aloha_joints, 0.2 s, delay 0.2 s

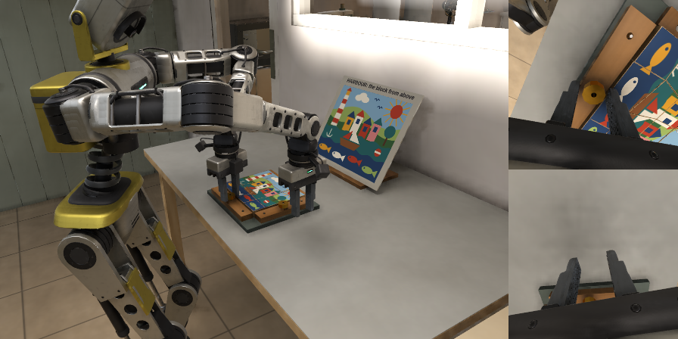R joints 99 20 -118 81 -77 67 105, 499 -99 87, 0 -1 -100, -75 -66 0, 35. L joints 91 22 -114 121 78 -69 -117, 301 50 48, 0 0 -100, 62 78 0, 35. Torso joints 435. Base. Camera 468 -977 601, -8 90 -42, 100 7 -5
[1.582, 0.380, -1.996, 2.107, 1.354, -1.208, -2.045, 0.32, 1.731, 0.350, -2.067, 1.411, -1.339, 1.171, 1.828, 0.32, 0.435, 0.000, 0.000, 0.000]

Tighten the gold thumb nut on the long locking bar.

[1.515, 0.404, -1.931, 2.109, 1.323, -1.275, -1.132, 0.32, 1.730, 0.350, -2.067, 1.411, -1.340, 1.171, 1.828, 0.32, 0.435, 0.000, 0.000, 0.000]
